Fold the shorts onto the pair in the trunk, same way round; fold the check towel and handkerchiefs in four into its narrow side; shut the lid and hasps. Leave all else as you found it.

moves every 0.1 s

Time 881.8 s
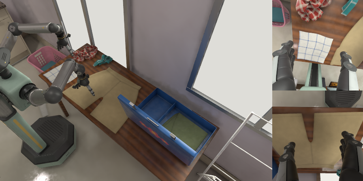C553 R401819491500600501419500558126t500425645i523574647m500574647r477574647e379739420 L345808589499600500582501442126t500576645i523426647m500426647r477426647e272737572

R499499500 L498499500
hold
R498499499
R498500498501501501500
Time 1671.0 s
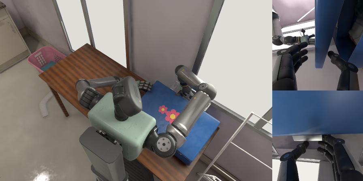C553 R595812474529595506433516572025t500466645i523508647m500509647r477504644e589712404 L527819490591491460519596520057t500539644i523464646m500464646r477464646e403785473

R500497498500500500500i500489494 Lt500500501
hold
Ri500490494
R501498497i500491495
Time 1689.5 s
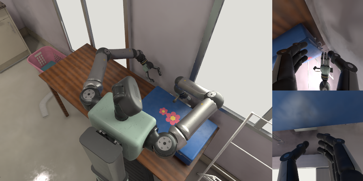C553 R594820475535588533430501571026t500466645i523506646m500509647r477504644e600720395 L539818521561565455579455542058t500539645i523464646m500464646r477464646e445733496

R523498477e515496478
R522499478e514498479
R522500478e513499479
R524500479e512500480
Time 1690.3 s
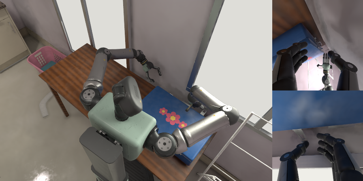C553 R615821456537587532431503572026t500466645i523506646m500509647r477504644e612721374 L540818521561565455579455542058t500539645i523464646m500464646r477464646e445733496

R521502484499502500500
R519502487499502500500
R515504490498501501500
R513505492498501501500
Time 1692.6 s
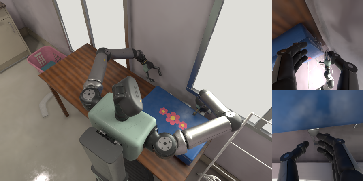C553 R628827451537589527434505575026t500466645i523506645m500509647r477504644e615725369 L540818521561565455579455542058t500539645i523464646m500464646r477464646e445733496

R501504501499501502500
R501504501499501502500
R501504500499501502500
R500505499498502502500
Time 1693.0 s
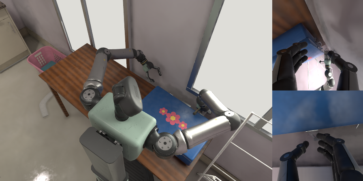C553 R628829451534591524435504576026t500466645i523506645m500509647r477504644e615726370 L540818521561565455579455542058t500539645i523464646m500464646r477464646e445733496

R500505499498502502500i500501501
R500504499498502503500e497502509
R501504500498502504500e496500511
R500504500498502504500i500501500e497503509
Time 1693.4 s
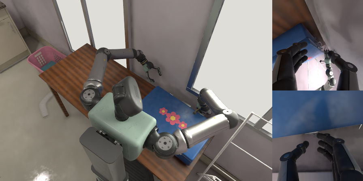C553 R629831451531593521437504578026t500466645i523507646m500509647r477504644e614726373 L540818521561565455579455542058t500539645i523464646m500464646r477464646e445733496

R500505499497502503500
R500505499497502503500i500500499
R499504498498502503500
R499504498498503503500i500499499
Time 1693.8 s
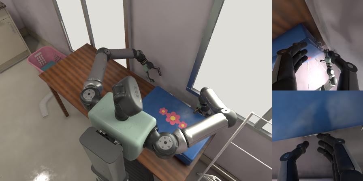C553 R629834451526595516439504579026t500466645i523507645m500509647r477504644e613728375 L540818521561565455579455542058t500539645i523464646m500464646r477464646e445733496

R499504498498503503500i500499499
R499504498498502503500i500498500
R499504497498502502500
R498505497498502502500i500500502
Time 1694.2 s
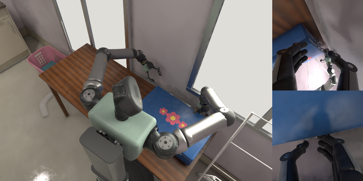C553 R628836451522597511443504582026t500466645i523505645m500509647r477504644e612729377 L540818521561565455579455542058t500539645i523464646m500464646r477464646e445733496

R498504497499502502500
R498503496499502501500i500502502
R498502496499501501500i500502501
R497501497499501501500i500502499
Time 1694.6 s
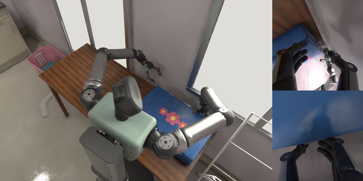C553 R628838450521597509444504583026t500466645i523507647m500509647r477504644e612731378 L540818521561565455579455542058t500539645i523464646m500464646r477464646e445733496

R498500498i500501498
R498499498i500502498
R498499497i500500498
R497499497i500498498
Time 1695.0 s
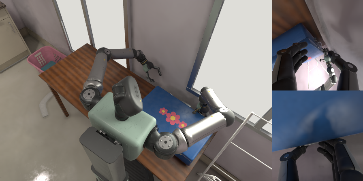C553 R627838449520597509445504583026t500466645i523508645m500509647r477504644e612731378 L540818521561565455579455542058t500539645i523464646m500464646r477464646e445733496

R497499497i500496499
Ri500494500
R497499496i500493500
R497499495i500493500
R499499499500500500500i500492500
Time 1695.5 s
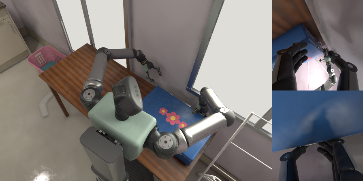C553 R626838449521597509445504583026t500466645i523507647m500509647r477504644e612731377 L540818521561565455579455542058t500539645i523464646m500464646r477464646e445733496

R500500499i500492498
Ri500493496
Ri500500498
Ri500506499
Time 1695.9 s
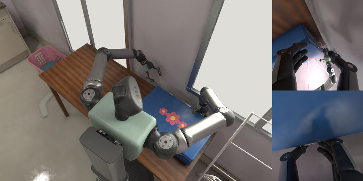C553 R627838449521597509445504583026t500466645i523504646m500509647r477504644e612731378 L540818521561565455579455542058t500539645i523464646m500464646r477464646e445733496

R499499497i500507499
Ri500507499
R500498499500499500500i500505499
R502497500501498499500i500500499
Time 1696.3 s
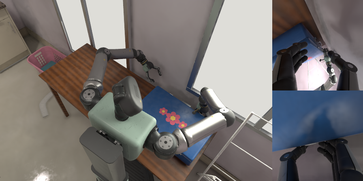C553 R627838449521597509444504583026t500466645i523511645m500509647r477504644e612731378 L540818521561565455579455542058t500539645i523464646m500464646r477464646e445733496

R503495501502497498500i500496500
R503493501503497497500i500495501
R501490500504496495500
R499488499505496494500
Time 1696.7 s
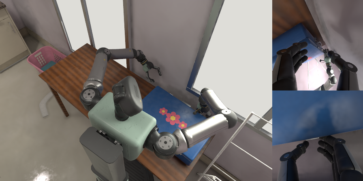C553 R628835450526595516440503580026t500466645i523507646m500509647r477504644e613729375 L540818521561565455579455542058t500539645i523464646m500464646r477464646e445733496

R497485499506495494500
R497481498506494494500
R495477495506494494500
R492473493506493495500
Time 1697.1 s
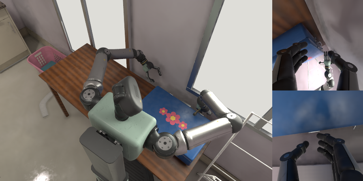C553 R627827449532591525434502575026t500466645i523507646m500509647r477504644e616725367 L540818521561565455579455542058t500539645i523464646m500464646r477464646e445733496

R488470490504493497500e503484481
R486470488503495498500
R483472489501496500500
R481474488499497501500
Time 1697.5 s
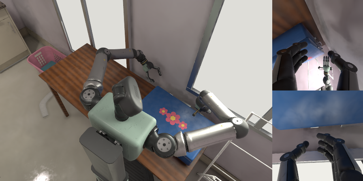C553 R621815445532589532428501569026t500466645i523506646m500509647r477504644e617719357 L540818521561565455579455542058t500539645i523464646m500464646r477464646e445733496

R480474488499498502500
R479475488499498502500
R479475488498499502500
R480476488497500502500
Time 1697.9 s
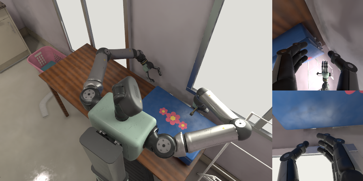C553 R611803439529591531426500567026t500466645i523506646m500509647r477504644e617714353 L540818521561565455579455542058t500539645i523464646m500464646r477464646e445733496

R481478489497500502500e496485500
R483481490498500502500e496486500
R486484491498500502500
R489487492498500502500
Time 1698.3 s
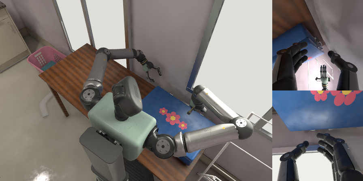C553 R604795435526592529426500567026t500466645i523506646m500509647r477504644e615708351 L540818521561565455579455542058t500539645i523464646m500464646r477464646e445733496

R491490494
R493492496499500501500
hold
hold
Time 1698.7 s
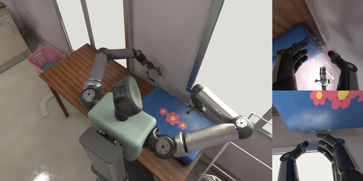C553 R602792434525593528426500567026t500466645i523506646m500509647r477504644e615706351 L540818521561565455579455542058t500539645i523464646m500464646r477464646e445733496

hold
hold
R499499498t500510500i500525507m500513500r500525508 L497498497t500501500i500498500m500498500r500498500
R498498498t500507500i500590488m500516500r500591490 L494497496t500505500i500494500m500495500r500494500
Rt500502500m500518500 L491495495501500500500t500508500i500491500m500491500r500491500
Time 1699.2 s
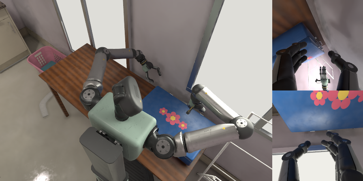C553 R602792433525593527426500567031t500472645i523555652m500520647r477554652e615706351 L538818520561565455579455542062t500541645i523461647m500461646r477461646e444732496

R498498498t500495500m500515500r500565482 L489494494502500500500t500511500i500489500m500489500r500489500e487498501
R498497497t500491500i500523487m500513500r500524488 L486493493502501499500t500512500i500489500m500488500r500489500
R498497497t500489500i500510493m500513500r500513491 L483492491502501499500t500513500i500488500m500488500r500488500
R497497497t500488500i500507495m500512500r500507494 L480490489502501500500t500513500i500488500m500488500r500488500e477493500
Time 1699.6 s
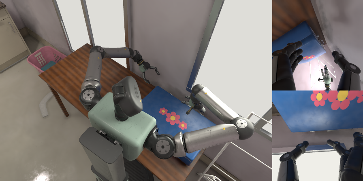C553 R601792433525593527426500567051t500465645i523596634m500534647r477597634e614706350 L533815518561566457579453540085t500552645i523449647m500449647r477449647e436729496

R497497496t500487500m500512500 L478489488502501500500t500512500i500488500m500488500r500488500e475497498
R497496496t500487500i500504497m500512500r500504496 L478490489503501500500t500509500e474497498
R497496496t500487500m500512500 L478489489503501500500t500506500e475494497
R497497496t500487500m500512500 L478489489503501500500e475494496
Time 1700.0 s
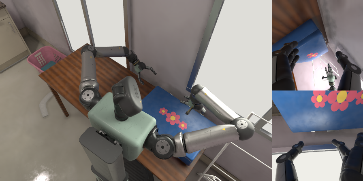C553 R600790431525593527426500567080t500451645i523602630m500548647r477599632e614705349 L524811513561568459579451537107t500563645i523438647m500438647r477438647e422727495

R498497496t500489499m500510499r500503498 L477490489503501500500e474496495
R498497496 L477489489503501500500e474498494
R497497496r500504496 L478488489503501500500
R497497496t500498500m500501500r500502498 L478489489503501500500
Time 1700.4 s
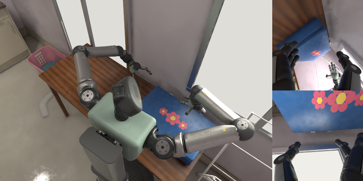C553 R599789430525593527426500567099t500441645i523602629m500558646r477602630e614705348 L512806508561570462579449534110t500565645i523437647m500437647r477437647e410725492

R498497496e497493500 L477490489503501500500
R498497495e496490499 L477489489503501501500
R497496496e497492500 L478489490503501501500e479502491
R497497496e498495500 L480490491502501500500
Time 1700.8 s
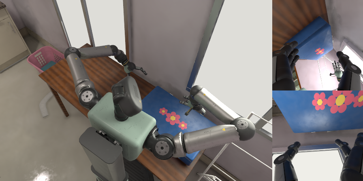C553 R598788429525593528426500567100t500440645i523602629m500558646r477603629e613701347 L504802504560571465580448531110t500565645i523437647m500437647r477437647e398724487

R498498496 L482492492502501500500
R499498497 L486493493502501500500
R499498497 L489494494502501500500
L491495495
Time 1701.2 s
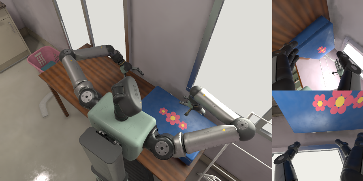C553 R597787428525593527426500567100t500440645i523602629m500558646r477603629e613701347 L497799501560572466580447528110t500565645i523437647m500437647r477437647e391725483

L494496496
L497497497
R500499499
hold
hold
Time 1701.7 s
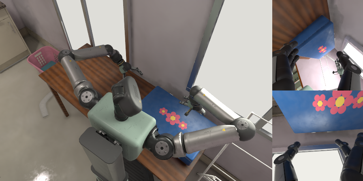C553 R597787428525593527426500567100t500440645i523602629m500558646r477603629e613701346 L495798501560572466580447528110t500565645i523437647m500437647r477437647e390725482

hold
hold
L499500500
R500500498 L498500500
hold
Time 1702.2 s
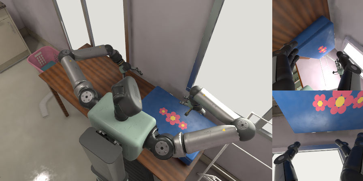C553 R597787428525593527426500567100t500440645i523602629m500558646r477603629e613701346 L495798501560572466580447528110t500565645i523437647m500437647r477437647e390725482

hold
hold
L500499499
hold
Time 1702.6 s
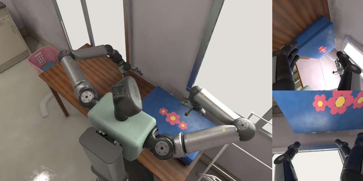C553 R597788427525593527426500567100t500440645i523602629m500558646r477603629e613701346 L495798501560572466580447528110t500565645i523437647m500437647r477437647e390725482

hold
hold
hold
hold
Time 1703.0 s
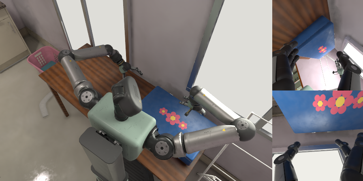C553 R597788427525593527426500567100t500440645i523602629m500558646r477603629e613701346 L495798501560572466580447528110t500565645i523437647m500437647r477437647e390725482

done
